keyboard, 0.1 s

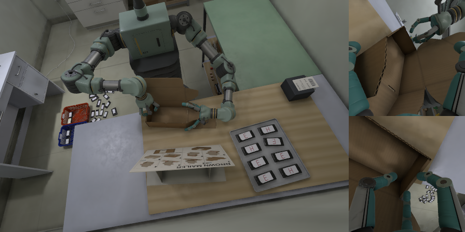R -254 827 440, 0 100 0, -100 0 8, 50, tips 0 -33 146, 28 17 147, -29 17 146. L -51 866 425, -99 9 14, -9 -100 1, 142, tips 0 101 133, 87 -50 134, -88 -51 134. Base. Camera 1785, -12 90 42, 99 13 0

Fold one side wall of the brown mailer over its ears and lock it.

R> f2 x1 L> d3 q2 l1 thumb 0 -5 4 index -6 3 5 middle 5 2 4
